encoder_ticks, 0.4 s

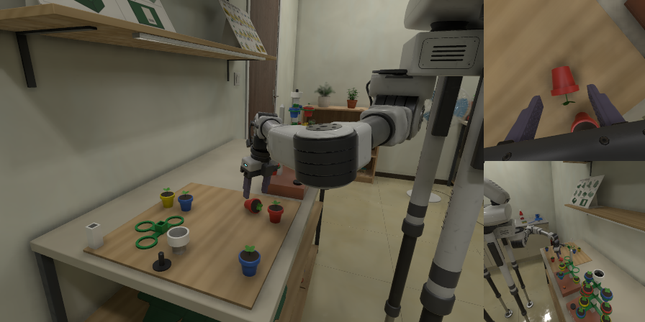R joints -75 87 96 138 102 80 -33, 592 11 84, 15 -9 -98, -51 -86 0, 64. Torso joints 643. Base. Camera 329 758 434, 37 -88 -30, -92 -39 1
1194,3033,3143,3620,3213,2955,1672,64,643,0,0,2048

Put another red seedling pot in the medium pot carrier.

1191,3000,3225,3608,3300,2918,1672,64,643,0,0,2048
